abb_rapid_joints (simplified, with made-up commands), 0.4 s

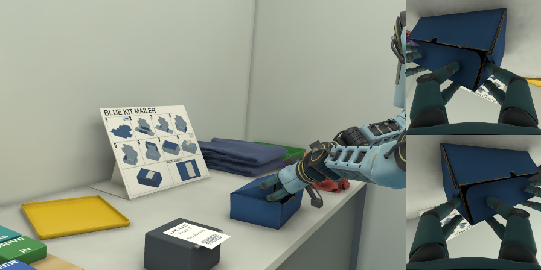R joints -11 50 -45 123 -15 -26 -21, 386 -87 108, 69 51 -51, -39 86 33, 42, tips 18 -29 132, 19 30 131, -19 30 131, -19 -30 132. L joints -18 45 -38 124 -11 -25 -30, 383 91 107, 71 -49 -51, 36 87 -33, 43, tips 18 28 131, 19 -31 131, -19 -31 131, -19 29 131. Torso joints 790. Base. Camera 55 1121 392, 47 -87 -15, -87 -48 6
T_ROB_R: MoveAbsJ [-10.6,49.8,-44.9,123.5,-15.4,-25.6,-21.2], v10, fine, tool0;
T_ROB_R: g_MoveTo 42.4;
T_ROB_R: Set_thumb [18.2,-28.5,131.9];
T_ROB_R: Set_index [18.6,30.1,131.5];
T_ROB_R: Set_middle [-18.6,30.4,131.2];
T_ROB_R: Set_ring [-18.6,-29.9,131.6];
T_ROB_L: MoveAbsJ [-17.6,45.3,-37.8,124.0,-11.4,-25.4,-29.8], v10, fine, tool0;
T_ROB_L: g_MoveTo 43.2;
T_ROB_L: Set_thumb [18.1,28.0,130.5];
T_ROB_L: Set_index [18.6,-31.3,131.5];
T_ROB_L: Set_middle [-18.6,-30.8,131.2];
T_ROB_L: Set_ring [-18.6,29.0,130.8];
Set_torso [790.2];
Set_base [0.0,0.0,0.0];

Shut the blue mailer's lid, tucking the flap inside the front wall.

T_ROB_R: MoveAbsJ [-15.3,46.6,-43.0,125.4,-21.8,-35.7,-21.5], v60, fine, tool0;
T_ROB_R: g_MoveTo 42.8;
T_ROB_R: Set_thumb [18.3,-29.9,131.5];
T_ROB_R: Set_index [18.6,29.4,131.5];
T_ROB_R: Set_middle [-18.6,30.2,131.0];
T_ROB_R: Set_ring [-18.6,-29.7,131.0];
T_ROB_L: MoveAbsJ [-23.3,40.4,-35.1,125.9,-19.1,-34.0,-30.8], v60, fine, tool0;
T_ROB_L: g_MoveTo 40.7;
T_ROB_L: Set_thumb [19.2,29.3,131.1];
T_ROB_L: Set_index [18.6,-27.9,130.5];
T_ROB_L: Set_middle [-18.6,-29.9,131.1];
T_ROB_L: Set_ring [-18.6,29.3,131.0];
Set_base [-0.1,0.0,0.0];
